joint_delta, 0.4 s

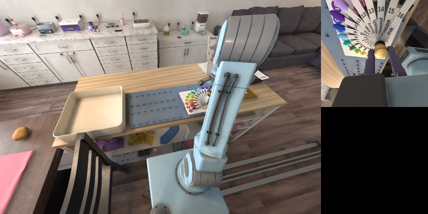R joints 14 22 -21 109 -6 60 12, 448 -230 136, 0 1 -100, -93 -36 0, 28. Torso joints 427. Camera 14 170 608, 61 -13 -78, -20 -98 0

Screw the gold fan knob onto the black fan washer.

R415530361489568523953473
